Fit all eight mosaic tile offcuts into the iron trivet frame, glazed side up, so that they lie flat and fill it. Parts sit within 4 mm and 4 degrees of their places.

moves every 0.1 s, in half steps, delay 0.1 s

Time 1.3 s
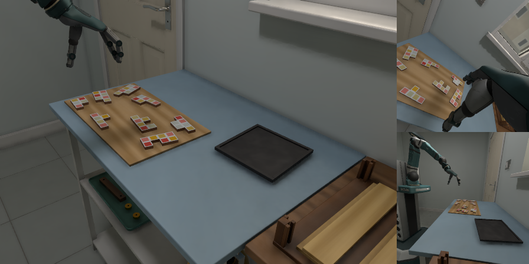C531 R436570448500600499589500547096t515488623i521606624m504606625e344473397

hold
B500500497
B500500490
B500500481
B500500471
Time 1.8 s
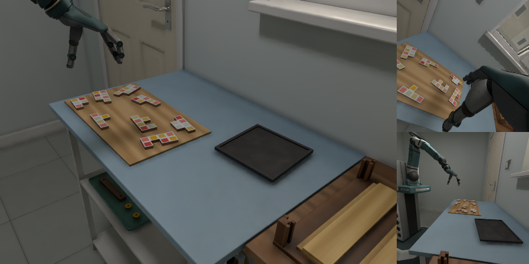C531 R438570445500600499590500544096t515488623i521606624m504606625e345473396

R502500498 B500500462
B500500453
B500500446
B500500439
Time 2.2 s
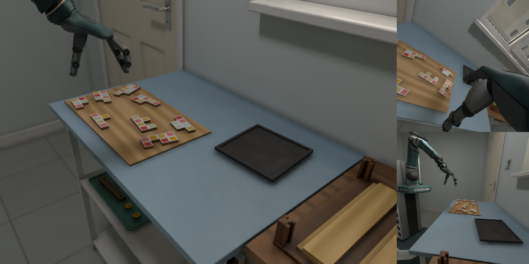C531 R445570430500600499594500533096t515488623i521606624m504606625e346473393

B500500434
R500500498 B500500428
B500500425
B500500422
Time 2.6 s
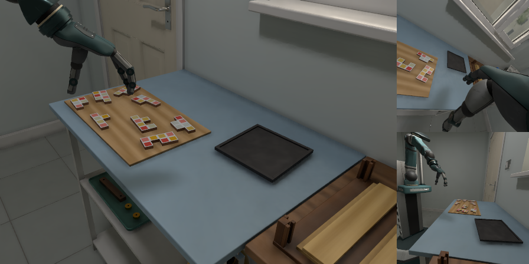C531 R453570397500600499600500510096t515488623i521606624m504606625e348473384

B500500421
B500500420
B500500421
B500500422
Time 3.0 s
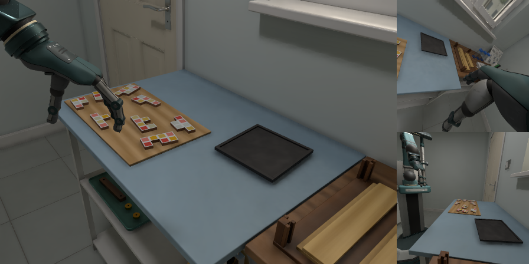C531 R453570367500600499599500489096t515488623i521606624m504606625e348473377

B500500426
B500500431
B500500436
B500500442
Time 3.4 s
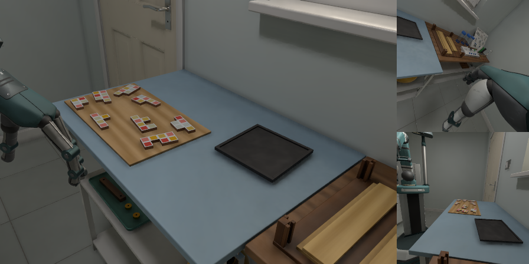C531 R445570333500600499594500465096t515488623i521606624m504606625e346473368

B500500449
R500500500 B500500457
B500500466
B500500475
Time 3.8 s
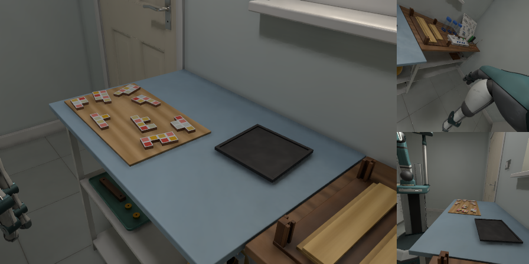C531 R438570315500600500588500452096t515488623i521606624m504606625e344473363

R500500500 B500500485
R500500502
B506500505
B517500517
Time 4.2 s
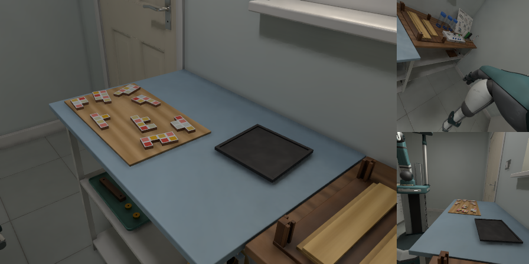C531 R436570312500600500587500450096t515488623i521606624m504606625e343473362

R504502498 B530501529
R506502500 B541501539
B549502547
B556503554
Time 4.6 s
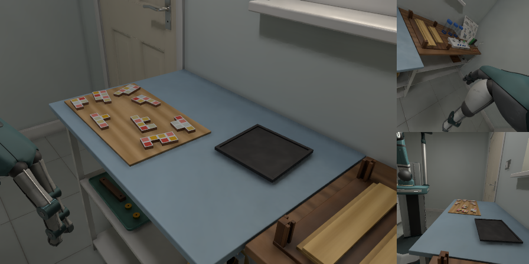C531 R459570319500600500592500460096t515488623i521606624m504606625e361473358

B561503558
B564504560
B563504560
B560503556
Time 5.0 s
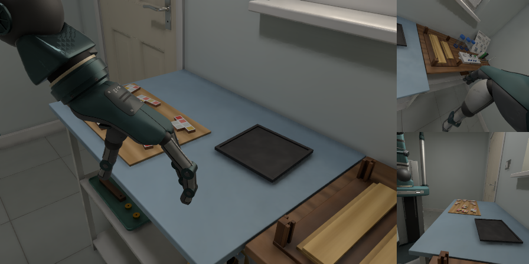C531 R489570334500600500597500476096t515488623i521606624m504606625e382473356

B555503551
B548502546
B539502536
B529501526
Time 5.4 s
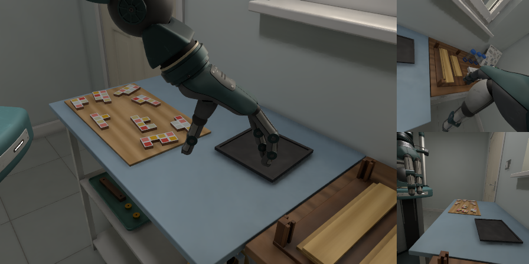C531 R515570351500600499600500491096t515488623i521606624m504606625e407473357

B516501514
R496498498
R496498498
hold
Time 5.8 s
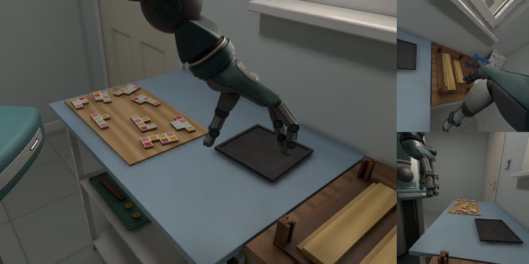C531 R521570355500600499600500494096t515488623i521606624m504606625e415473358

hold
hold
hold
hold
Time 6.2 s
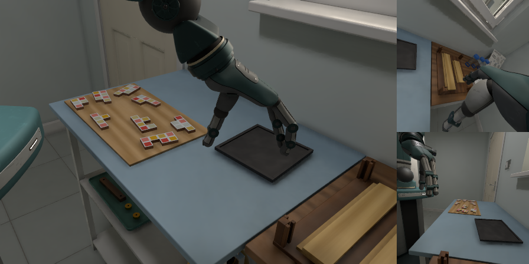C531 R521570356500600499600500494096t515488623i521606624m504606625e415473358

hold
hold
Ri498500500m500487500
Ri496500500m500461491
Ri495500500m501443468
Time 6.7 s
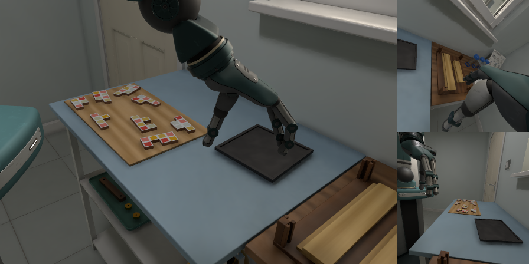C531 R521570356500600499600500495096t515488623i520606624m504599625e415473358

Rm502453453
Ri498500500m502476459
hold
hold
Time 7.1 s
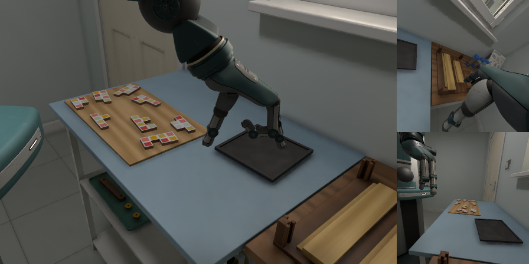C531 R521570356500600499600500495072t515488623i516605624m506544576e415473358

hold
R498506544504494500500t500509501i499491501
R495512589506488498500t500511501i499489501
R487514615508484497500t500514501i500487501
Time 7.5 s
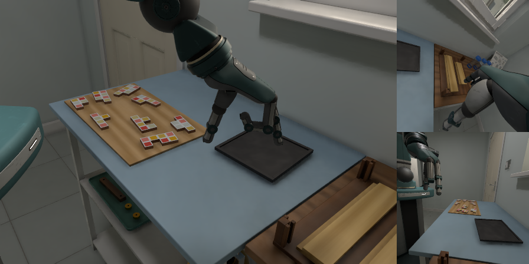C531 R520571362500600501600500498065t515492624i515600625m506544575e415473359

R480516626510484499500t500511497i500487492
R472518629510484499500t500511490i500487486
R467522631510482499500t500510487i500495492
R459522632512482499500t500502494i500497492
